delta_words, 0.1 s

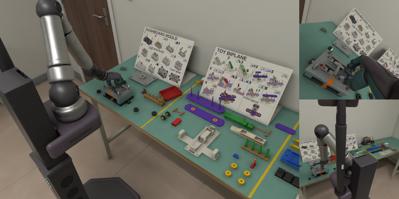R -263 835 1173, 14 99 5, 68 -14 72, 18, tips 15 30 124, 24 63 125, 7 64 125, -10 42 56, -22 41 51. Base. Camera 941, -5 63 78, 100 8 0

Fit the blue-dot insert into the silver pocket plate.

R down 16 tipaway 0 close 15t503525490i498486495m499487494r500500501l500500500
